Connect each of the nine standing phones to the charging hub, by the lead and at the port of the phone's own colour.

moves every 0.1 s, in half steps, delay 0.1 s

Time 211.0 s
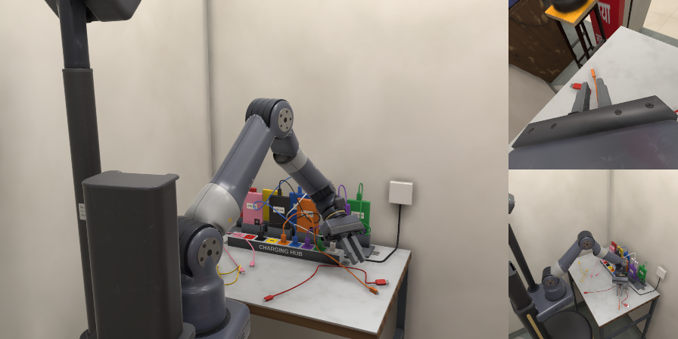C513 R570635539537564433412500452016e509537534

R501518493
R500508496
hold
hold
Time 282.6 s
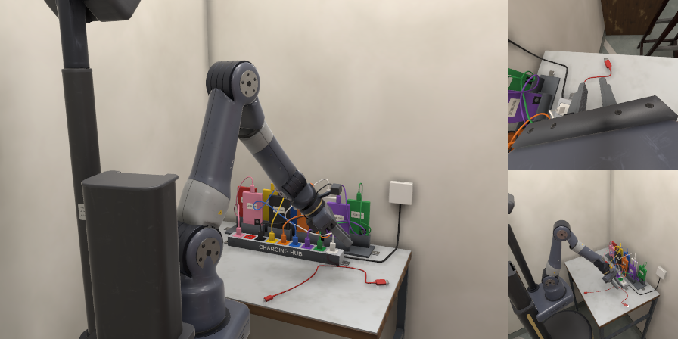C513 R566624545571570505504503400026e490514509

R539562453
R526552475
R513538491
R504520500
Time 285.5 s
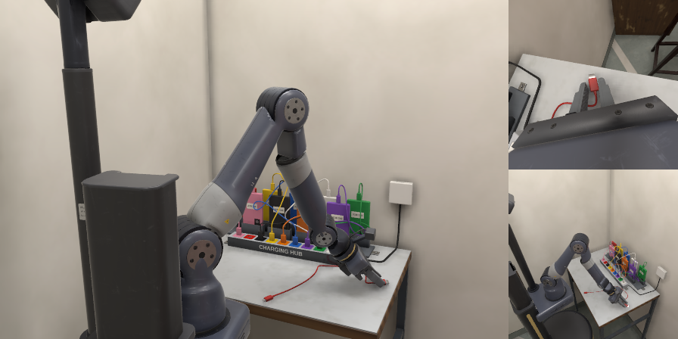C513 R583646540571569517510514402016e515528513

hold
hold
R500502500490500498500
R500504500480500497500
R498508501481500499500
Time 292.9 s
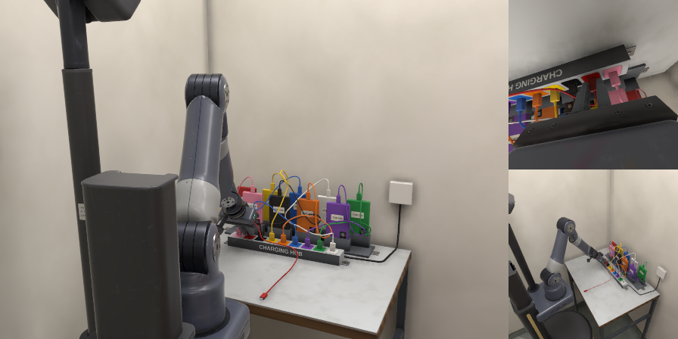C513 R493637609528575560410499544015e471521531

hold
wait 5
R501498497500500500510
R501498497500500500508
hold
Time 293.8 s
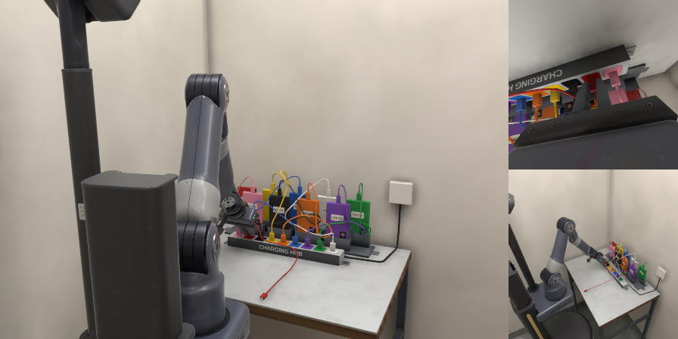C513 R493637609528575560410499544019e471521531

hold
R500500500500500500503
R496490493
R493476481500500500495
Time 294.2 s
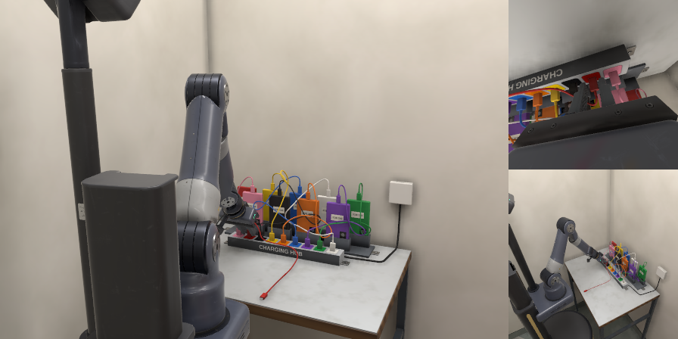C513 R493637608528575560410499544026e471520530

R489460465502498499500
R486450451504498498500
R493454431500500487500
R509468414488500468500
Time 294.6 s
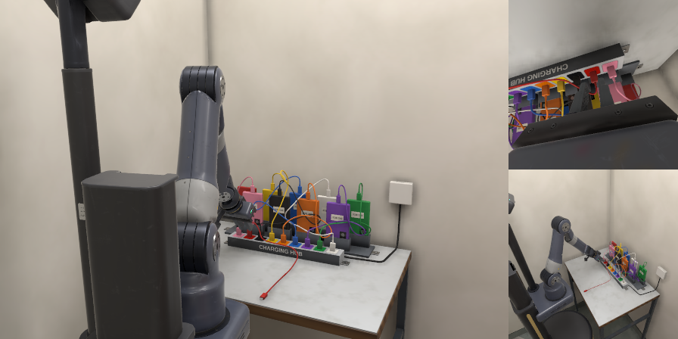C513 R490628600530573562410500543021e468513517

R519484411474502459500
R521494419465502459500
R522498430458504463500
R522502434454506468500
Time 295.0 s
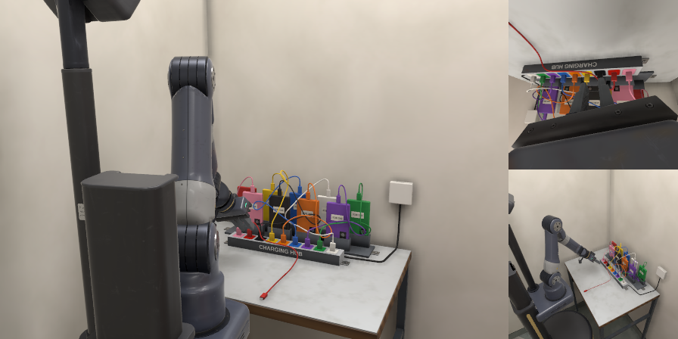C513 R494625581551572546415534540021e464511510

R521502441451510476500
R521502444447512485500
R520502447445514495500
R519502450446518501500
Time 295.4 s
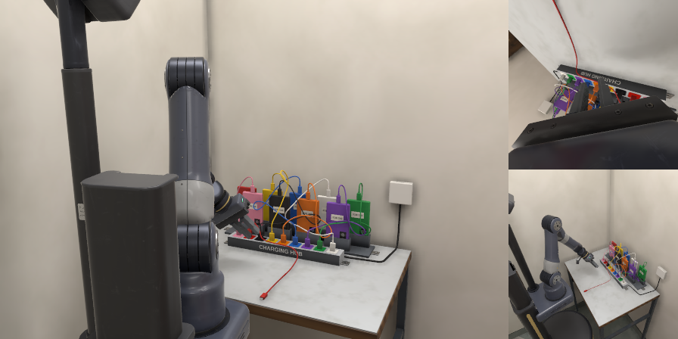C513 R498625569565575514425560528021e463512514

R518504452449520511500
R516504453452522521500
R515502456458524527500
R515502456460524532500
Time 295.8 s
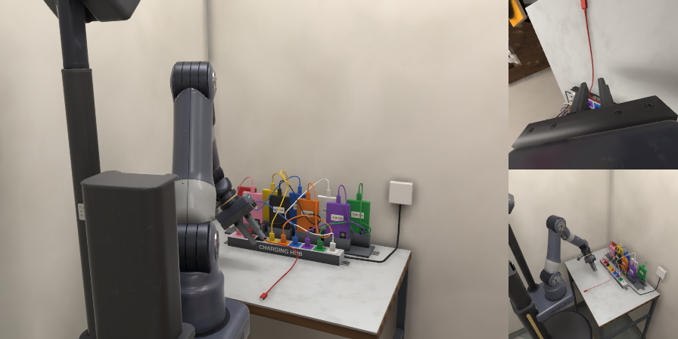C513 R502626558555580475421560516021e467514520

R516504458465524536500
R514504459470524538500
R514506459474526541500
R514506457478526545500
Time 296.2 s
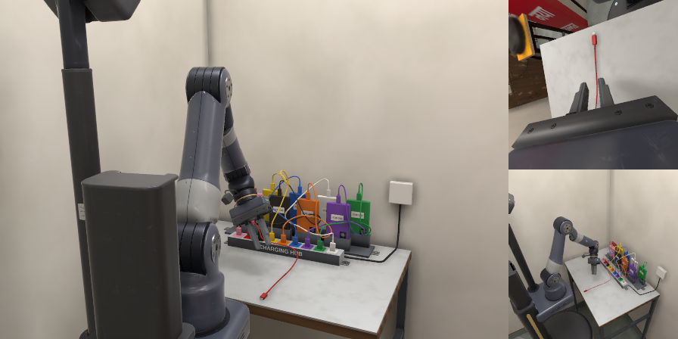C513 R505627549525581447410540519021e477518526

R514508457483526545500
R513510455486528546500
R513522455487526540500
R510534454486522534500
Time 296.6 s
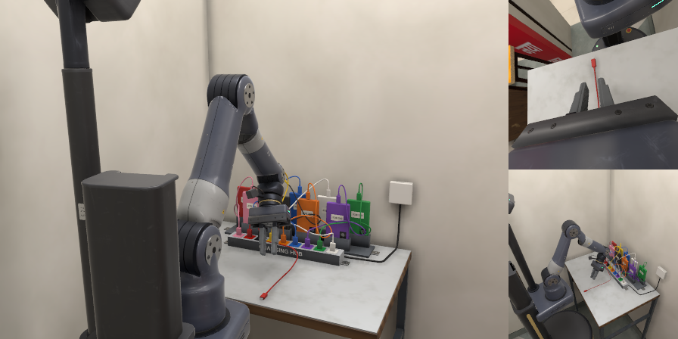C513 R508629540485575436407511535021e492524529

R502538465485514524500
R499534480489506513500
R498522492494502505500
R498512496496500502500
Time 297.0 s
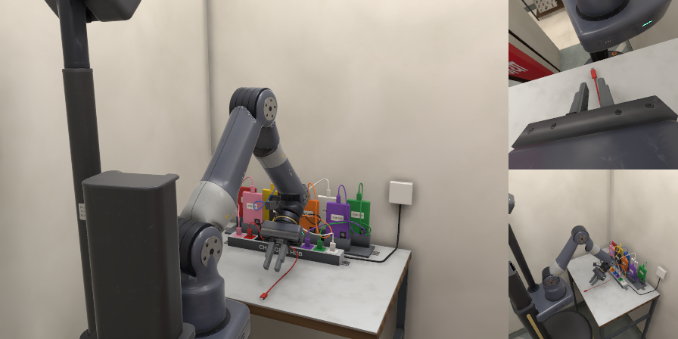C513 R509637534468565432410500543021e500531534

R499504498498500501500
R499500498
hold
hold
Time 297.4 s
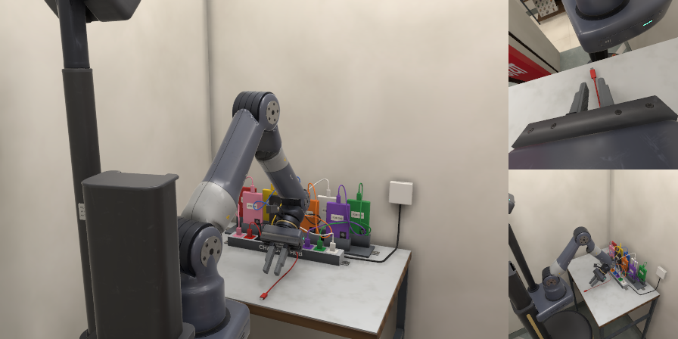C513 R508638534467564431410500543021e500531534

hold
R495510487
R490524472
R485532463
R484532461
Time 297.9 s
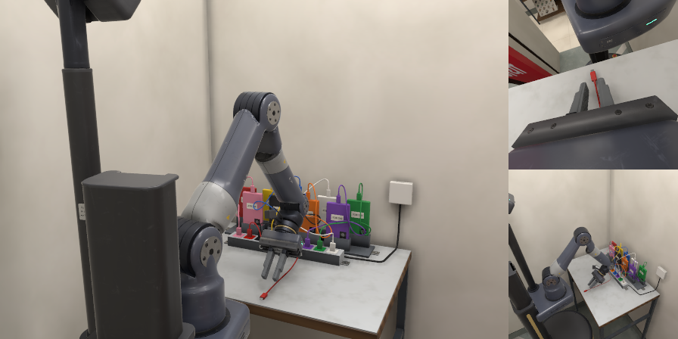C513 R506642529467564431410500543021e501532534

R485528467
R489522474
R494512485
R496506493500498500500
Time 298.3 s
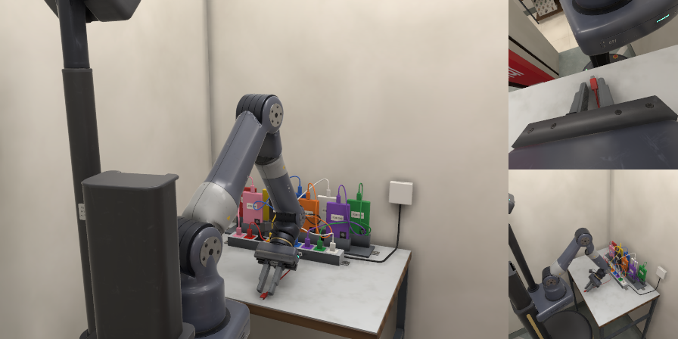C513 R504647523467564431410500543021e503533535

R498502496
R499500498
hold
R500500500500500500479
hold
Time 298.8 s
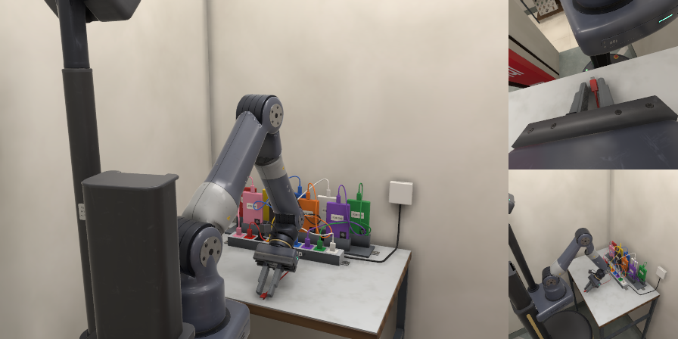C513 R504648523468564431409500542020e503534535

hold
hold
hold
hold
R499476498
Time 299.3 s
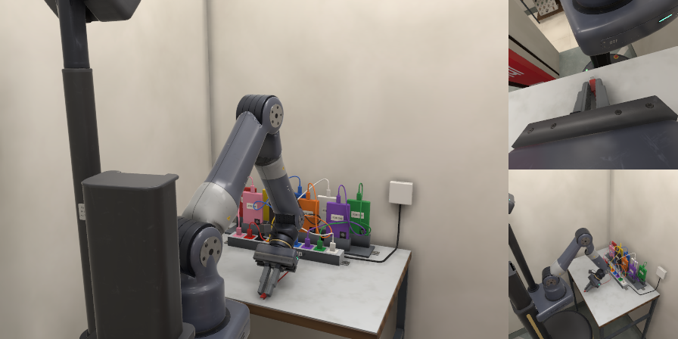C513 R504648523468564430409500542012e503534535

R499450503
R499428516502500499500
R497418533502500499500
R493424560509500495500
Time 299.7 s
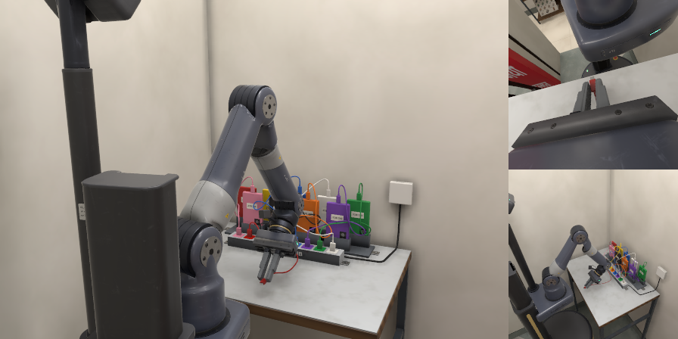C513 R504633527468565431409500542012e496525529

R489440582516502492500
R488456594522502491500
R487462600528500488500
R482462600531500486500
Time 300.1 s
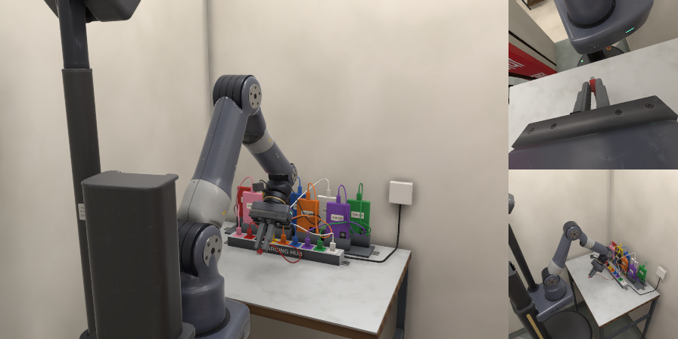C513 R501622547474578443409500542012e487520525

R474460597533500485500
R464456591535500484500
R453454583538500482500
R444452574540502481500
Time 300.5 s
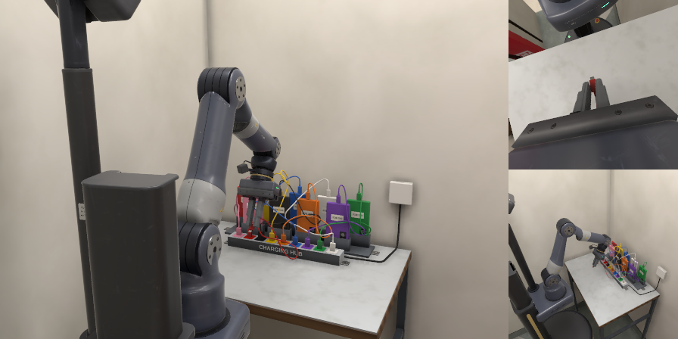C513 R493613567485593465409501542012e478515520

R438450566538502482500
R434446564541500483500
R434446564543500482500
R447450575542500480500
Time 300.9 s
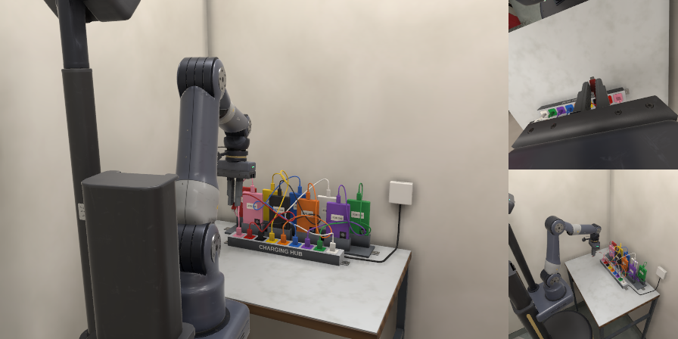C513 R479602582498600495410500543012e468510509

R464458591542500480500
R487466604542500480500
R505474608540500481500
R522482611538500482500
